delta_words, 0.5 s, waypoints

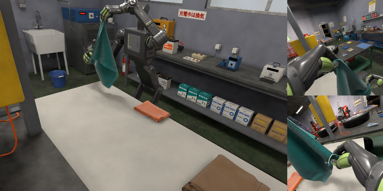R -405 493 1480, 60 41 -69, -70 -16 -70, 9, tips 15 35 125, 21 58 125, 4 60 126, -12 58 121, -28 60 109. L -264 140 1337, -59 79 17, 74 44 50, 0, tips 16 -43 123, 21 -58 126, 4 -57 125, -12 -50 122, -27 -52 109. Base. Camera 1549, 4 47 88, 100 -8 0

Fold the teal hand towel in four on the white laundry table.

R right 4 down 16 away 3 tipnear 3 cw 3 tipright 6 open 17t500491500i500510500m500509498r501517499l500510500 L right 1 up 1 near 1 tipaway 0t505463477i498526487m500510495r500500500l500499500 B501501500
